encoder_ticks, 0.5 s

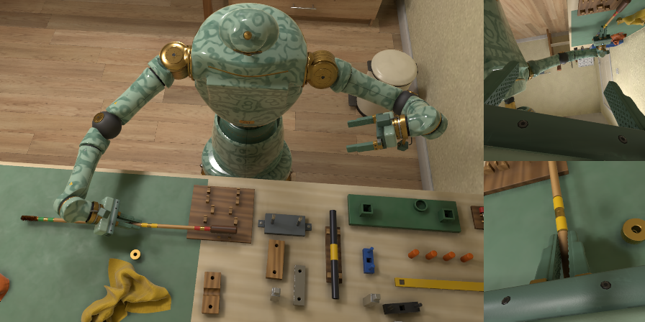R joints 87 45 -60 46 -95 115 -129, 642 -324 39, 0 80 -60, 100 0 0, 11. L joints 40 71 18 109 -76 118 -105, 401 318 272, 1 -91 -42, 93 -15 35, 110. Torso joints 162. Base. Camera 1042 39 1295, -46 -3 -89, -7 100 0
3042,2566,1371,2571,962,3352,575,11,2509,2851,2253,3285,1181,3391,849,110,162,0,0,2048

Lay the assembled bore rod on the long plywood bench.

3026,2557,1369,2554,966,3340,558,0,2508,2850,2254,3286,1181,3391,849,110,162,0,0,2048
